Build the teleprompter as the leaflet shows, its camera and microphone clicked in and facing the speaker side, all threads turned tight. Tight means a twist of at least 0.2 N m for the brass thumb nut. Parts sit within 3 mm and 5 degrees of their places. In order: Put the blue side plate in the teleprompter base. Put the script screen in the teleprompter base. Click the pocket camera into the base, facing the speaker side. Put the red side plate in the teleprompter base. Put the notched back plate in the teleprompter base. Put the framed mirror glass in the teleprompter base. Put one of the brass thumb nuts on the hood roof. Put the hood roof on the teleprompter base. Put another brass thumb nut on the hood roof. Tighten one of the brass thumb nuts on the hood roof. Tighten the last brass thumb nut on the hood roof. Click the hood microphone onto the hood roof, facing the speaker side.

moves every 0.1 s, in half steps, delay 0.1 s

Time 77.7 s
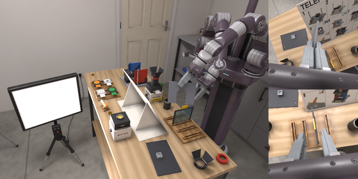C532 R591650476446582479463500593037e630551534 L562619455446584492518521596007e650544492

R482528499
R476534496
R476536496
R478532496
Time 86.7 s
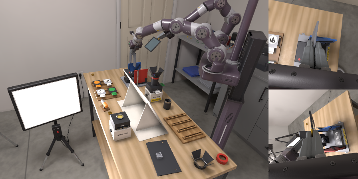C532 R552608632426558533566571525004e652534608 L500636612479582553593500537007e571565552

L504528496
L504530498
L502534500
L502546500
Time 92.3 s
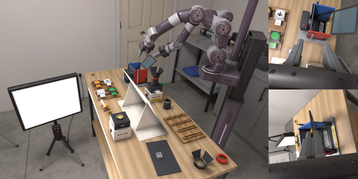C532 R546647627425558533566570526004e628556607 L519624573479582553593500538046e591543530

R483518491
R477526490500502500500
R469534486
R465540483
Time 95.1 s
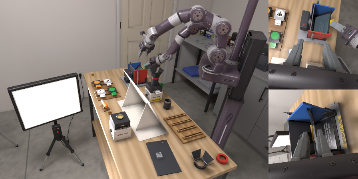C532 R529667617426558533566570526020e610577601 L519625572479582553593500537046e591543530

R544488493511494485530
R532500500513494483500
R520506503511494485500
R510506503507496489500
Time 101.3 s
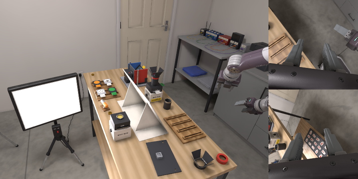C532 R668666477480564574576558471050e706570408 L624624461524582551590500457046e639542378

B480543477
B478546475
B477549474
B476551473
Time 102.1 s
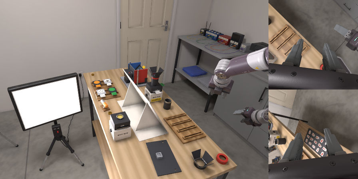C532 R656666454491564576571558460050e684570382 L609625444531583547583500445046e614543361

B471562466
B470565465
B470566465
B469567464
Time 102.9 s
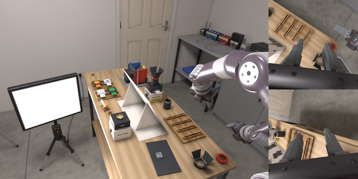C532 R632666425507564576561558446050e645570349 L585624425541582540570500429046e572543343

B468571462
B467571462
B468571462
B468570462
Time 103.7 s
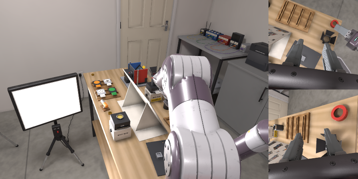C532 R600666399524564573548558434050e596570323 L554624410548582529552500415046e524543333

B470565465
B471563466
B472562466
B473559468
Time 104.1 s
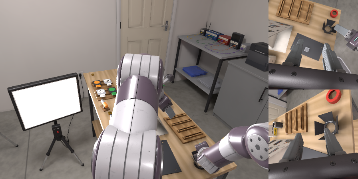C532 R584666390531564570541558429050e572570314 L539624406551582524543500410046e501543332

B473558469
B474554471
B476552472
B477550473
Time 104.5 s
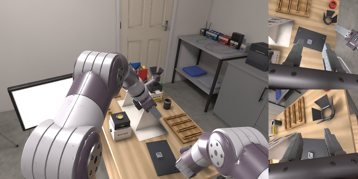C532 R568666384537564567534558426050e549570309 L525625404553582519535500406046e481543333

B478547475
B479543476
B481540478
B483537480
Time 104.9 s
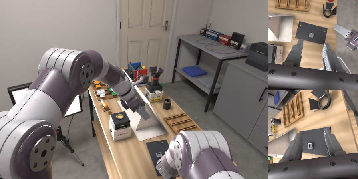C532 R555666380542564564528558423050e531570307 L514625403555582515527500404046e464543336

B484534482
B485530484
B487528485
B489524487
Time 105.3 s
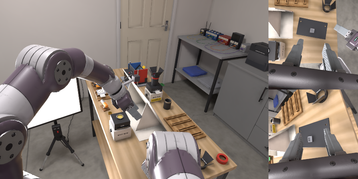C532 R546666377546564561524558422050e517570306 L506625402555582512522500402046e452543339

B490520489
B492515492
B494512493
B496508495
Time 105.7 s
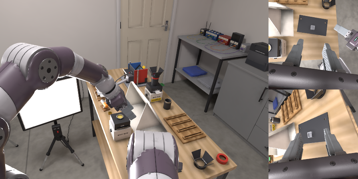C532 R540666376548564560521558421050e509570305 L501625402556582510519500402046e445543340

hold
B500504498
B503509495
B506519490
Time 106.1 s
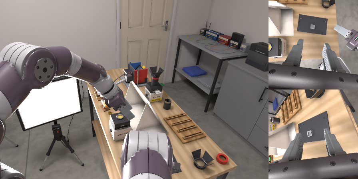C532 R539666376548564559521558421050e507570305 L500624402556582510518500402046e443543341

B509529484
B512539479
B515546474
B517554470
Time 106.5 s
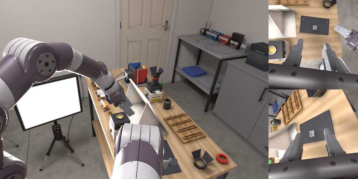C532 R537666381551564557517558420050e502570313 L499624409556582508514500401046e440543351

B519559467
B521563465
B522565464
B521565463
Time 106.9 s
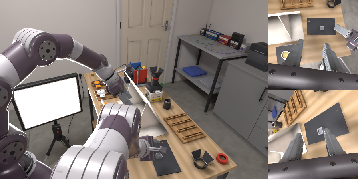C532 R532666396557564551508558419050e489570334 L498624429557582501503500400046e432543380

B521565463
B521562465
B519558468
B517553470
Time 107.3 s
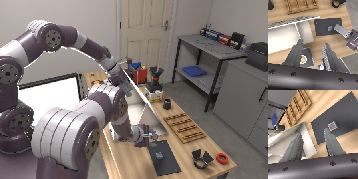C532 R530666410562564546501558418050e482570349 L499625445557582496493500400046e429543399

B515547474
B512539479
B509529484
B506518489
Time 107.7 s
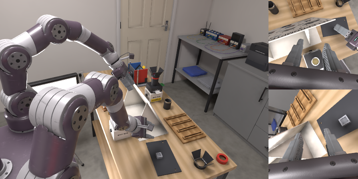C532 R529666421565564541494557418050e476570364 L501625459556582491485500401046e427542418

B503508495
hold
hold
hold
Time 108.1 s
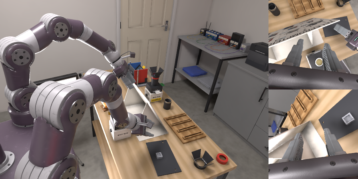C532 R529666423566564540493558419050e475570367 L502624461556582491483500401046e428542422

hold
hold
hold
hold
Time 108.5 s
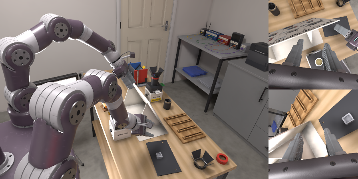C532 R529666423566564540493558419050e475570368 L501625461556582490484500401046e428543423

hold
R503500486490496499500 L492510503502502504500
R506502473478490498500 L483526513505506508500
R509514457460482499500 L472548524509510511500
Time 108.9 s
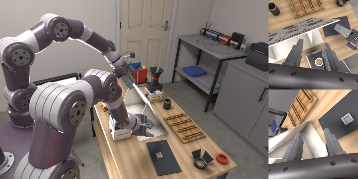C532 R529666422565565539494556417050e476569368 L501625462555583491483500401046e428543423

R512528447448476500500 L462566533511514517500
R512548445440472500500 L455578539514516521500
R510558451442470502500 L451580542514518523500
R505550464456476503500 L449582542514520525500
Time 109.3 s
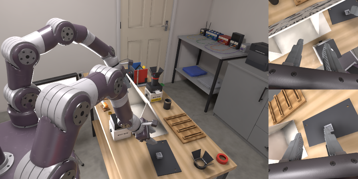C532 R531672412560576524509523403051e480567370 L494639469544589492473505404046e431548429

R502534476470484502500 L449582542514522527500
R501516484484492501500 L449582540514522527500
R499504492 L449580542512522527500
L451576540510520525500
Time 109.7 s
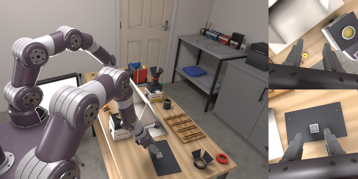C532 R532680407556582512522500402050e484571374 L483657478526596495457507410046e434558438

L453574540510518523500
L457570537510518521500
L462562533507516520500
L470548524505512516500
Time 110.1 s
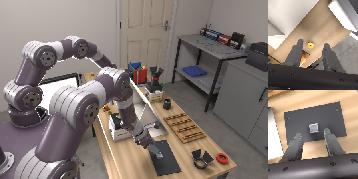C532 R532680407556582512522500402050e484571374 L473673487508600498443503418046e438570445

L479530516505506510500
L490512505502504506500
L496502500
hold
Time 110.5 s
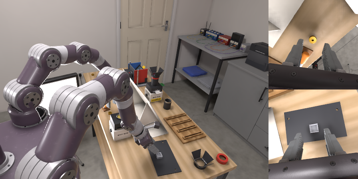C532 R532680407556582512522500402050e484571374 L469681491500600500438500421046e439576449

hold
L498508498
L494520500
L488538505
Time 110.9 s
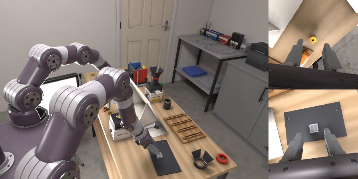C532 R532680407556582512522500402050e484571374 L468682491500600500438500422046e439577449

L485550509502498498500
L486554505
L490548503
L496540500
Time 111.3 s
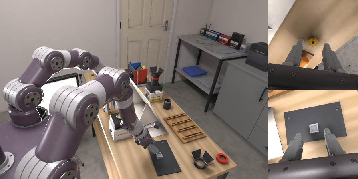C532 R532680407556582512522500402050e484571374 L466693493501600500439500421046e438585451

L498532498
L500524496
L500514498
L500506498
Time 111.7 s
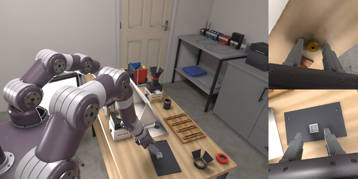C532 R532680407556582512522500402050e484571374 L465700493500600500439500421046e439591453

hold
hold
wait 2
L500496498500500500460
L500496498500500500460
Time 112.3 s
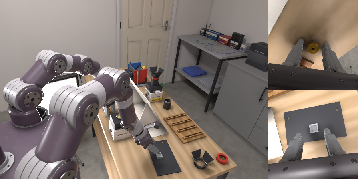C532 R532680407556582512522500402050e484571374 L465701493501600500439501421045e439592453

L500498498500500500469
hold
R500500498
R504508500
R510520499
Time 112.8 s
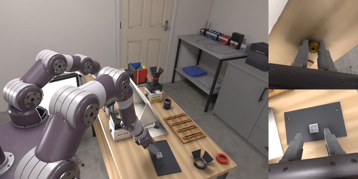C532 R532681407556582512522500402050e484571374 L465701493501600500439500421024e439592453

R518536501
R522548502502500502500
R524548502
R522542502
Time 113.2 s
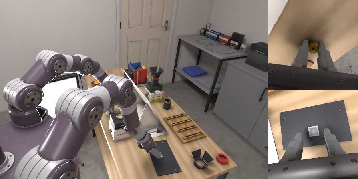C532 R537689408555582512522500402050e487578375 L465701493500600500439500421024e439592453

R520534503
R518528503 L498498496
R514520501500500500500
R508512499
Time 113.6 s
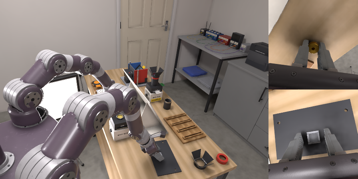C532 R541697409555582512522500402050e491587376 L465701493501600500439501421024e439592453

hold
R500500498
hold
hold
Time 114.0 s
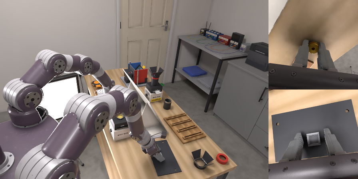C532 R542698409555582512521500402051e492589376 L465701493501600500439500421024e439592453

R500500498500500500460
R500500498500500500460
R500500498500500500460
R500500496500500500473
hold
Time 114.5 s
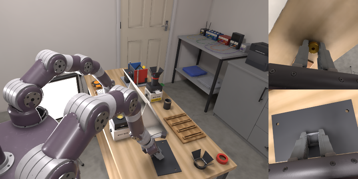C532 R542698409555582512521500402028e492589376 L465701493501600500439500421024e439592453

hold
R500494496 L500492498
R500484496 L500484498
R499464490 L503464492504498498500
R499442480 L509444481508496493500
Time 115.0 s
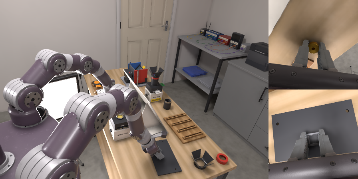C532 R542696409555582512522500402028e492587376 L465699493501600500439501421024e439591453

R499422464 L518424471513494487500
R500410448 L525412458518492479500
R502402440500502500500 L530406450520490474500e481410431
R503400436 L534406443522490472500
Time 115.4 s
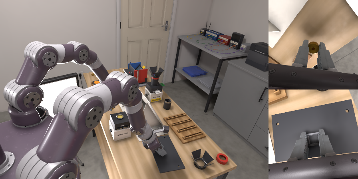C532 R542680401555582513522501402028e491573370 L470683487512598512444517419024e437574445

R503400434500504500500 L538408439522488470500
R501404434 L541416435518488471500
R503402436 L545426429514488469500
R503406436 L546444418510490471500
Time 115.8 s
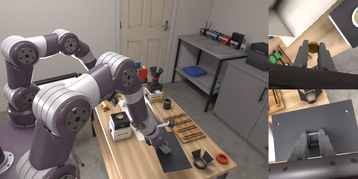C532 R542659388555583512520501402028e488553358 L478664474531591529457540419024e432558429

R501410438 L551462408502490472500
R502416442500504500500 L555478400494492474500
R503430454 L555490400488494479500
R502450468 L551496404483494481500
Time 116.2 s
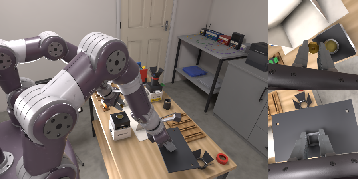C532 R542639374555583512519501402028e482534342 L489658452546583532473547416024e426556410

R501470482 L544496419483496485500
R499486492 L532496440487498489500
L519498464492500495500
R498496500500500498500
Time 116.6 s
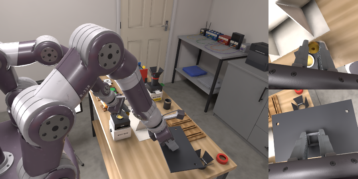C532 R542636372555583511519501402028e480532340 L496658439551582526479541411024e425558405

L502496496
L498496498
hold
B500498502
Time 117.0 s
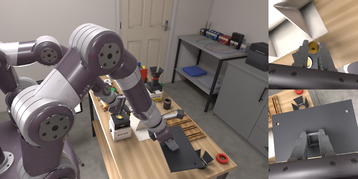C532 R542636372556582511519501402028e480532340 L497658439551582525478540411024e425558405

R498498498 B498491506
B496481513
B495471521
B494462528
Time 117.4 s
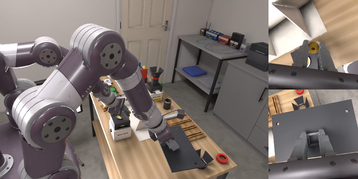C532 R543636372556582512521500402028e482532338 L496658437551582526481540410024e425558401

B492453533
B491446538
B490440543
B490436546
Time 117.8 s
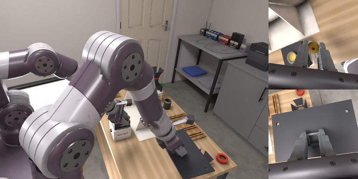C532 R549636365554582518531500405028e490532327 L495658426548582531490540409024e428558385

B490433548
B490431549
B489432549
B489433549
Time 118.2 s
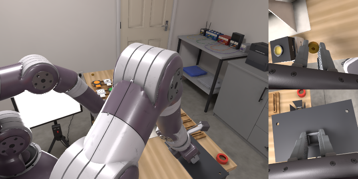C532 R560636357550582527546501411028e509532309 L497657409542582539505541409024e438558355

B490436546
B491439543
B491446538
B492453534
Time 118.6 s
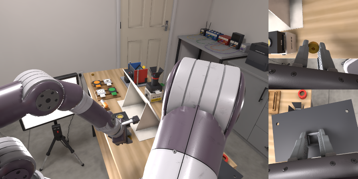C532 R568636353547582532556501417028e521532301 L499657396537582543515541410024e445558339

B493461528
B495471521
B497481514
B499491507
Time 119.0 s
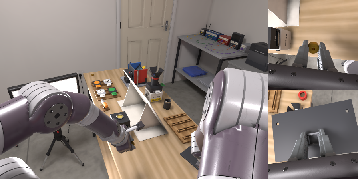C532 R573636351544582536562501422028e532532294 L502657389534582546522541411024e453558326

B500496503
B500496503
B501491506
B503486509
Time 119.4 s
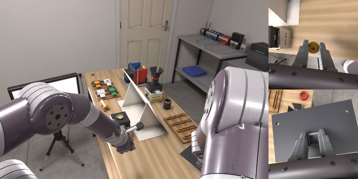C532 R573636352544582536563500423028e534532293 L501658389534582546523540411024e455558324

B504482512
B505478515
B506474518
B507470520
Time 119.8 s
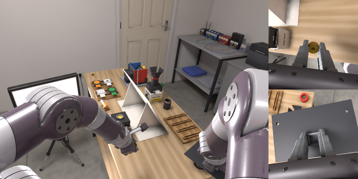C532 R579636353542582538566501425028e540532294 L505658387532582548526540412024e460558322

B507466523
B508462526
B509458528
B510454531
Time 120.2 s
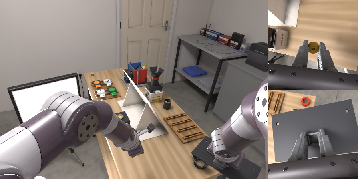C532 R587636356540582541571500430028e552532294 L511658386528582550533540415024e470558317

B511451533
B513448535
B513445538
B514442540
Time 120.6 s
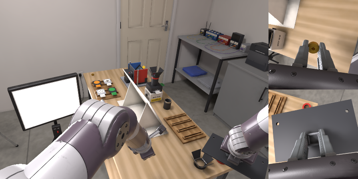C532 R600636363535582545579500439028e575532298 L522657384522582553542540419024e490558310

B514439541
B515436543
B516435545
B517433546
